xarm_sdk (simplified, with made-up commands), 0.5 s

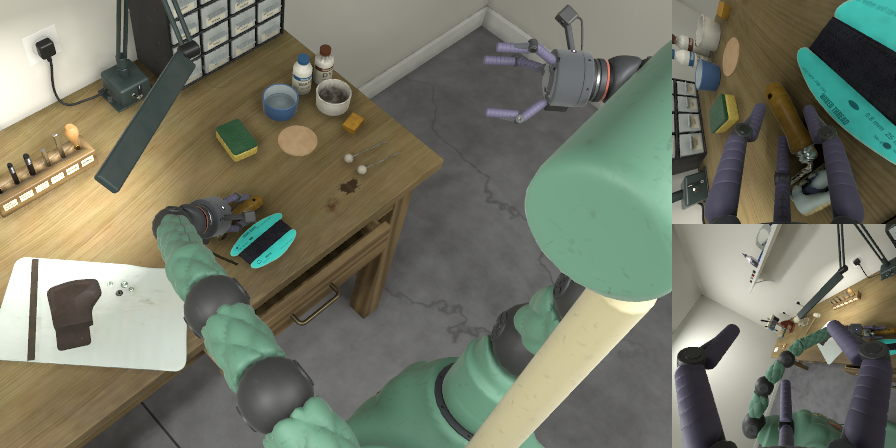R 330 -344 756, 74 67 -7, 60 -70 -40, 102. L 702 -161 162, 13 -77 -62, -91 15 -39, 50. Camera -44 432 1525, 35 -44 -83, -69 -72 9
right.set_servo_cartesian([330.4, -344.2, 756.2, -100.0, -66.3, -38.4])
right.set_gripper_position(850)
left.set_servo_cartesian([701.9, -161.4, 162.1, -147.8, -43.1, -122.8])
left.set_gripper_position(419)

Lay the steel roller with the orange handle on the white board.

right.set_servo_cartesian([331.7, -344.7, 755.8, -100.0, -66.3, -38.4])
left.set_servo_cartesian([701.2, -163.4, 158.0, -147.3, -43.2, -123.2])
left.set_gripper_position(4)
